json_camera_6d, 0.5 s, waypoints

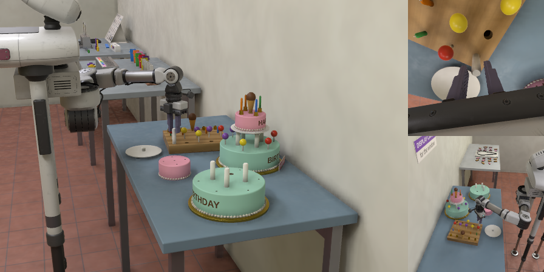R -122 -28 2094, 0 95 30, 77 19 -60, 28. Base. Camera 709, 0 -95 -30
{"arm": {"position": [-0.122, -0.028, 2.094], "rotation": [0.633, -0.228, 0.740, 0.774, 0.192, -0.603], "gripper": 0.028}, "base": [0.000, 0.000, 0.000]}

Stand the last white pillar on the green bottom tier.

{"arm": {"position": [-0.121, -0.017, 2.098], "rotation": [0.632, -0.231, 0.739, 0.775, 0.193, -0.602], "gripper": 0.009}, "base": [0.000, 0.000, 0.000]}
